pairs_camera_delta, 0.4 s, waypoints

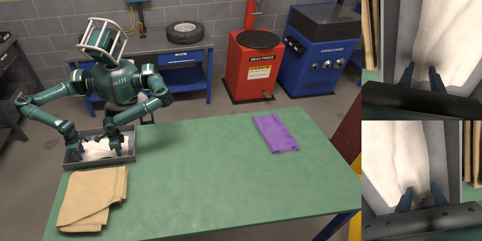R -550 188 1244, 6 73 68, 12 67 -73, 43. L -343 170 1257, 5 73 68, -12 -67 73, 35. Base. Camera 1823, -5 -73 -69

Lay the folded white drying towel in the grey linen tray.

R: position x=-4 y=-20 z=-7 rotation rx=+0.0 ry=-0.2 rz=-0.2 grip=+15 | L: position x=-1 y=-21 z=-10 rotation rx=-0.1 ry=+0.0 rz=+0.1 grip=+11 | base forward=+0 left=+0 turn_left=+0.0
